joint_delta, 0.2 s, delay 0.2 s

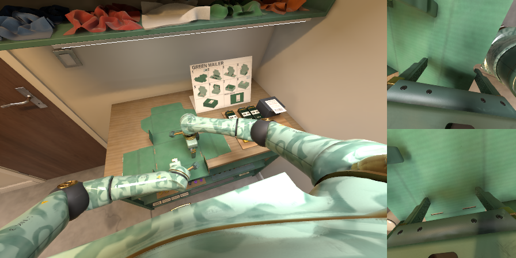R joints 49 20 -77 76 79 -93 -6, 434 -110 875, 0 -1 -100, 100 -2 0, 110. L joints 45 11 -101 96 47 -97 38, 316 -10 866, 39 -1 -92, -92 1 -39, 110. Torso joints 487. Base. Camera 96 -22 1515, 57 -18 -80, -30 -95 0

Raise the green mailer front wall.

R498496499492499504495501 L517508518535528463506500 B500500500
